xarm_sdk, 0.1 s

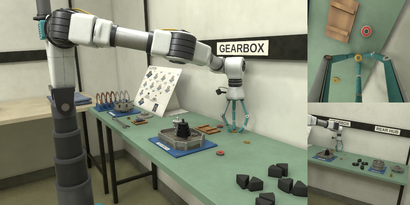R 699 -296 12, 1 0 -100, 99 -15 1, 30, tips 0 -22 199, 18 10 199, -19 11 199. Base. Camera -119 -1145 416, 43 88 -22, 89 -45 -6
arm.set_servo_cartesian([699.1, -296.3, 11.7, 179.6, -0.2, 81.2])
arm.set_gripper_position(146)
arm.move_thumb(0.0, -21.6, 199.4)
arm.move_index(18.1, 10.5, 199.5)
arm.move_middle(-18.9, 10.8, 199.4)
base.move(0.0, 0.0, 0.0)

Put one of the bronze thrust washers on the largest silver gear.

arm.set_servo_cartesian([698.8, -296.2, 9.5, 179.6, -0.2, 81.1])
arm.set_gripper_position(111)
arm.move_thumb(0.0, -16.8, 199.4)
arm.move_index(14.2, 8.0, 199.5)
arm.move_middle(-15.0, 8.8, 199.4)
base.move(-0.1, 0.1, 0.0)
